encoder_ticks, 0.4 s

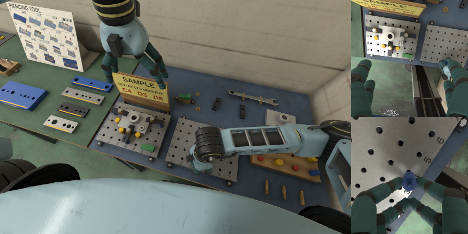R joints 60 32 -99 131 -125 89 78, 243 -59 69, -2 -1 -100, -92 -39 2, 15, tips 19 -15 130, 19 16 130, -19 5 128, -19 -6 128. L joints 115 48 -87 119 116 -101 164, 362 143 376, 0 0 -100, 0 -100 0, 112, tips 19 66 131, 19 -66 131, -19 -66 131, -19 66 131. Torso joints 812. Base. Camera 119 10 634, 48 7 -87, 15 -99 0
2728,2417,924,3542,630,3063,2941,15,19,-15,130,19,16,130,-19,5,128,-19,-6,128,3360,2595,1062,3406,3367,905,3916,112,19,66,131,19,-66,131,-19,-66,131,-19,66,131,812,0,0,2048

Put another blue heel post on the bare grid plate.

2726,2413,920,3533,627,3063,2939,0,19,1,123,19,-10,117,-19,-15,116,-19,13,117,3360,2595,1062,3405,3367,905,3916,112,19,66,131,19,-66,131,-19,-66,131,-19,66,131,812,0,0,2048
